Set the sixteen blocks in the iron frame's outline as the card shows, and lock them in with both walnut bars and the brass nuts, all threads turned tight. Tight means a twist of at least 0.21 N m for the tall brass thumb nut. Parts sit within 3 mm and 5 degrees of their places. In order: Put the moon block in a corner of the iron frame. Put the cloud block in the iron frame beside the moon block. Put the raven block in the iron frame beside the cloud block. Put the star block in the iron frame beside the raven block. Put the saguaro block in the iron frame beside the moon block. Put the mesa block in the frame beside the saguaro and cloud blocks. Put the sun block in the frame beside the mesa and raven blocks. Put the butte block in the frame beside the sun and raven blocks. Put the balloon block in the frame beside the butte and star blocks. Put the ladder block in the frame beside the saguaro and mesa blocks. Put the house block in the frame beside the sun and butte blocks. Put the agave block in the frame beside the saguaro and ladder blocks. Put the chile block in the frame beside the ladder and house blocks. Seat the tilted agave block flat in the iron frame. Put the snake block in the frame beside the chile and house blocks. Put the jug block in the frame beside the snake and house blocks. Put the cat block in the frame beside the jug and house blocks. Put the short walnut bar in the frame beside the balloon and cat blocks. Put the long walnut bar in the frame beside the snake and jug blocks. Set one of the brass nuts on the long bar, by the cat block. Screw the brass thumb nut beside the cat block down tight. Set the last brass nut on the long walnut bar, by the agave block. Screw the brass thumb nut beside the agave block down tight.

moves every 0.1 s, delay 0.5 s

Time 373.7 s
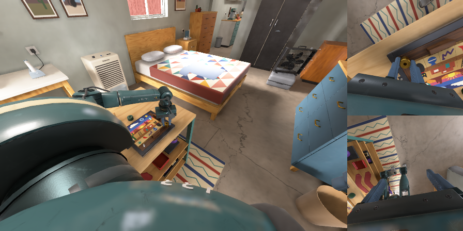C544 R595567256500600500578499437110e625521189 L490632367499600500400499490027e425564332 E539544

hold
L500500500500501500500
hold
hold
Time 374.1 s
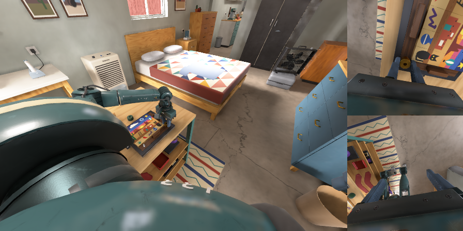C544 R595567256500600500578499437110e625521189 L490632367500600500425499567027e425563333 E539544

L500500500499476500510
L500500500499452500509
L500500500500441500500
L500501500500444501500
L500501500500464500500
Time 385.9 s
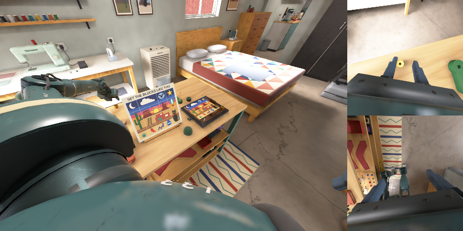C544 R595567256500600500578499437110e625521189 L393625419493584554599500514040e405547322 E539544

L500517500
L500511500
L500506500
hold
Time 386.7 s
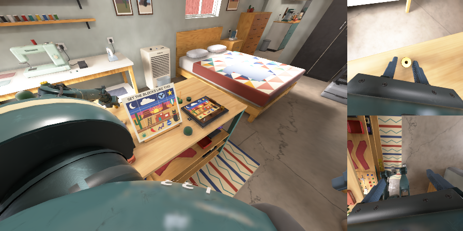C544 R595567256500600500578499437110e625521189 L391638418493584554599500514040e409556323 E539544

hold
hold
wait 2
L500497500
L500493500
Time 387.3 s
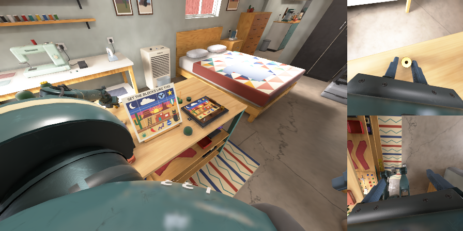C544 R595567256500600500578499437110e625521189 L391638418493584554599500514035e409556323 E539544

L500485500
L500478500
L500473499
L501471500
L507471500500501500500
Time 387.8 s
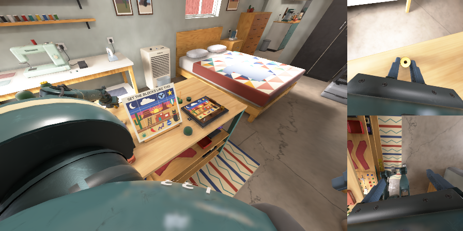C544 R595567256500600500578499437110e625521189 L391638418493584554599500514027e409556323 E539544

L516472499499503500500
L528471498499505500500
L540470496499506500500
L548469494499507500500
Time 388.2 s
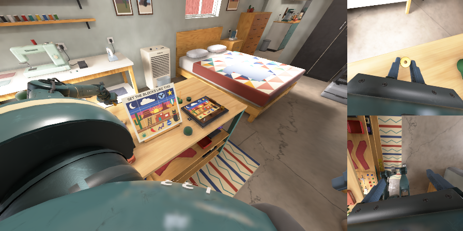C544 R595567256500600500578499437110e625521189 L391631418492584554599500514027e406549322 E539544

L553467492498508500500
L554466490498509500500
L554467488498510499500
L553467485499510499500
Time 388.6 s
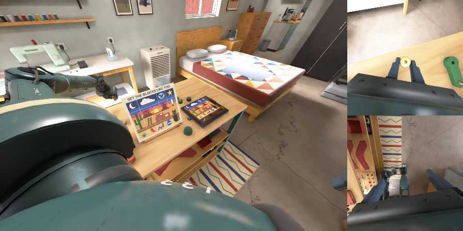C544 R595567256500600499578499437110e625521189 L398617417494584553599500510027e403539320 E539544

L552466483499509500500
L550465481499509500500
L550465480499510499500
L549465478499510499500
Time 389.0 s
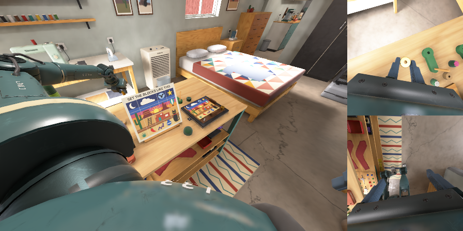C544 R595567256500600499578499437110e625521189 L419604414499585552600501499027e401532317 E539544

L548465475499510499500
L544466475500509500500
L538469477500509500500
L529476481500507499500
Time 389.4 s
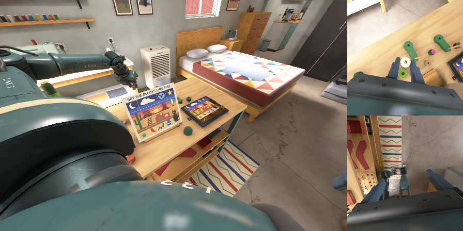C544 R595567256500600499578499437110e625521189 L439591408506586551599501487027e400529316 E539544

L519484488500505499500
L510492493
L504497497
hold
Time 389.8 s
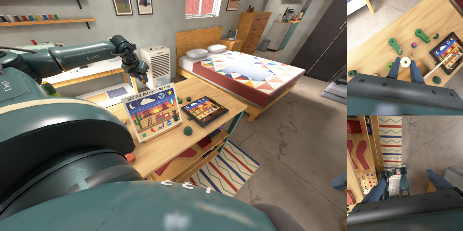C544 R595567256500600500578499437110e625521189 L461574397514586549596501472027e401531317 E539544

hold
hold
B504499495
B512498482
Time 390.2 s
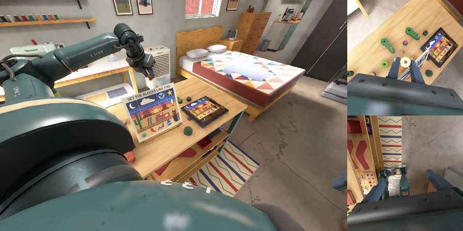C544 R595567256500600500578499437110e625521189 L470567391518586547594500465027e403536320 E539544

B523496464
B533494448
B539492439
B539492439
B534494447
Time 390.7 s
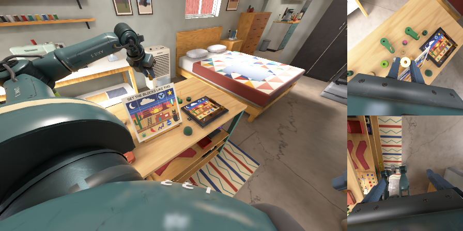C544 R595566256500600500578499437110e625521189 L471566391518586547594499465027e403536320 E539544

B525496461
B512498480
hold
hold
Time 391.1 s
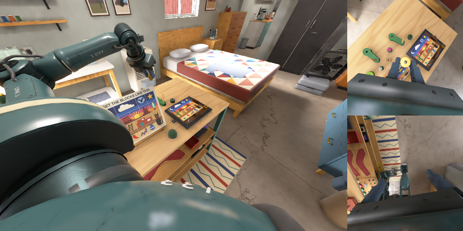C544 R595567256500600500578499437110e625521188 L471567391518586547594500465027e403536320 E539544

hold
hold
hold
hold
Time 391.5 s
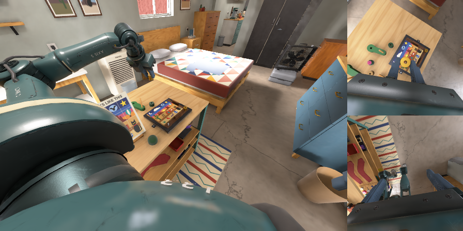C544 R594567256500600499578500437110e624521188 L470567391518586547594500465027e403537320 E539544

L502505498500501500500
L506513495500502500500
L512526491500504500500
L518537486501506499500
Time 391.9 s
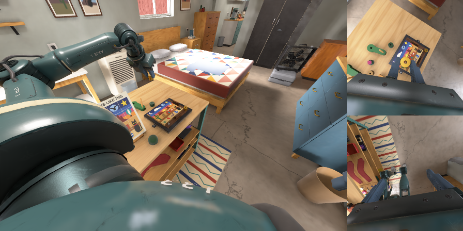C544 R595567256500600500578499437110e625521189 L471566391518586547594500465027e403536320 E539544

L522548482501508499500
L523552479501509499500
L524556478501510499500
L524556477501510499500
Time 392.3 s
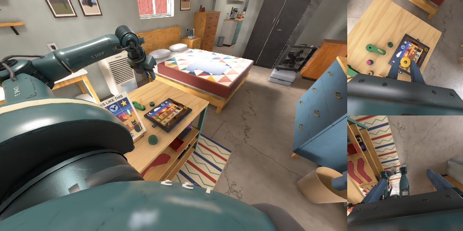C544 R595567256500600500578499437110e625521189 L472569390519586547593500463027e403536320 E539544

L523555477501509499500
L520551478501508499500
L516544482501507499500
L511533487501505500500
